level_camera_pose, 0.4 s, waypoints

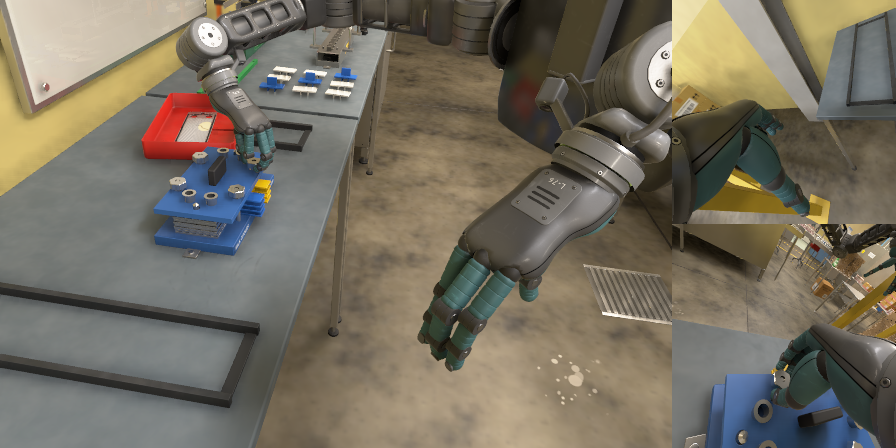R -131 446 860, 1 100 0, 76 -1 -65, 25, tips 15 26 125, 24 67 125, 6 66 125, -10 40 66. L 146 304 324, 0 100 0, 85 0 53, 96, tips 15 12 123, 21 -106 124, 4 -106 125, -12 -107 122. Base. Camera 533, 3 56 83, 100 -5 0
R467611465501600500576499435025t500500500i500500500m500500500r500500500 L536576331500600500585500553096t500500500i500500500m500500500r500500500 B500500500

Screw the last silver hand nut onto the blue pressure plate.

R467612465501600500558499419008t501516496i499493499m500493498r500500497
